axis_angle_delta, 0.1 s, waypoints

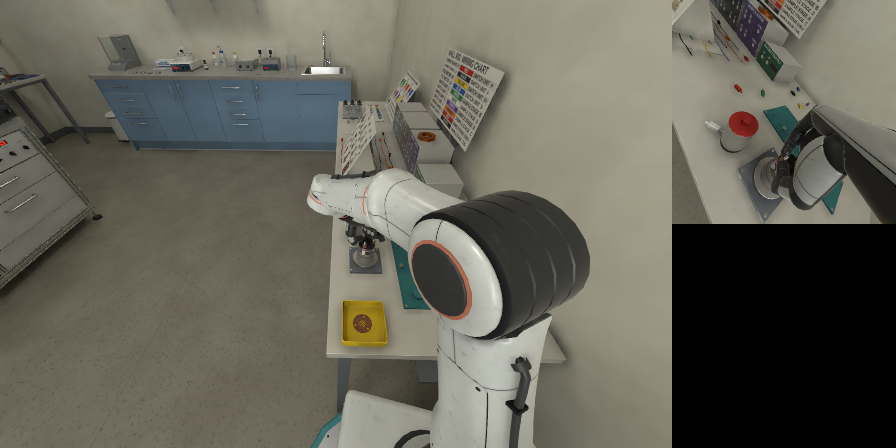R 591 209 92, 4 -3 -100, 66 -75 5, 1, tips 24 49 154, 26 79 157, 10 64 89, -14 61 79, -31 59 72. Camera 22 176 682, 72 17 -68, 23 -97 0

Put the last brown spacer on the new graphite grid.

position: 0.0 0.0 0.1; rotation: -0.22 0.98 0.03 0.4; gripper: 0.5; thumb: 0.0 -0.4 0.0; index: 0.0 0.4 0.0; middle: 0.0 0.0 0.1; ring: 0.0 0.0 0.0; little: 0.1 0.0 0.0
